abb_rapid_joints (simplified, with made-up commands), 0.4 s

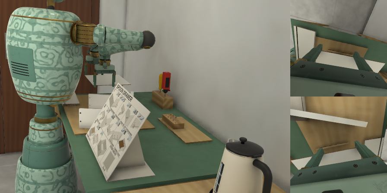R joints 93 48 -115 138 97 -89 69, 288 -184 149, -2 -2 -100, -77 64 0, 100. L joints 77 14 -86 86 107 -109 -23, 468 30 152, 2 3 -100, 77 -64 -1, 100. Torso joints 387. Base. Camera -1239 -1284 644, 85 45 -28, 49 -87 7
T_ROB_R: MoveAbsJ [93.1,47.8,-114.8,137.7,96.6,-89.0,68.6], v10, fine, tool0;
T_ROB_R: g_MoveTo 99.9;
T_ROB_L: MoveAbsJ [77.4,13.8,-86.1,85.9,106.7,-109.3,-22.6], v10, fine, tool0;
T_ROB_L: g_MoveTo 99.5;
Set_torso [387.4];
Set_base [0.0,0.0,0.0];

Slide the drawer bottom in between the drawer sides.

T_ROB_R: MoveAbsJ [99.2,48.7,-112.1,139.9,104.0,-90.1,68.7], v100, fine, tool0;
T_ROB_R: g_MoveTo 99.8;
T_ROB_L: MoveAbsJ [81.6,14.4,-85.0,88.7,113.4,-111.2,-19.9], v100, fine, tool0;
